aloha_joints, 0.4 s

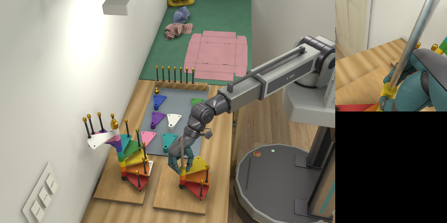R joints -49 87 134 11 -45 18, 498 603 943, -20 34 -92, 84 55 1, 20, tips 15 27 122, 24 61 122, 7 63 123, -8 28 65, -17 31 57. Torso joints 648. Base. Camera 290 1380 1966, 23 -71 -67, -96 -27 -4
[-0.851, 1.527, 0.134, 0.197, -0.787, 0.320, 0.22, 0.015, 0.027, 0.122, 0.024, 0.061, 0.122, 0.007, 0.063, 0.123, -0.008, 0.028, 0.065, -0.017, 0.031, 0.057, 0.648, 0.000, 0.000, 0.000]

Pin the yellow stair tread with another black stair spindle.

[-0.851, 1.526, 0.134, 0.197, -0.787, 0.320, 0.38, 0.015, 0.022, 0.122, 0.024, 0.072, 0.123, 0.007, 0.073, 0.123, -0.008, 0.030, 0.073, -0.017, 0.032, 0.065, 0.648, 0.000, 0.000, 0.000]
